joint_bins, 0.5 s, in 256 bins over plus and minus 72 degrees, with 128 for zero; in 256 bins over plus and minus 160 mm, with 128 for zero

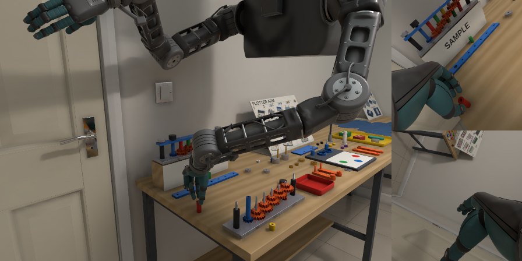R joints 63 11 -46 79 0 -80 -29, 745 -135 534, 53 -72 -44, 75 64 -15, 96, tips 15 -12 123, 21 106 124, 4 106 125, -13 107 122. L joints 33 14 -63 66 75 -61 -79, 422 -17 50, 0 0 -100, 34 94 0, 23, tips 15 -28 124, 24 -66 125, 6 -66 125, -10 -40 66. Torso joints 634. Base. Camera 923 579 451, -62 -75 -23, -77 64 -2

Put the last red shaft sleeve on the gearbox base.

128 128 128 128 128 128 128 255 128 128 128 128 128 128 128 128 128 128 128 128 127 126 128 122 129 130 124 57 128 126 128 128 130 129 128 130 128 128 128 128 128 128 128 128
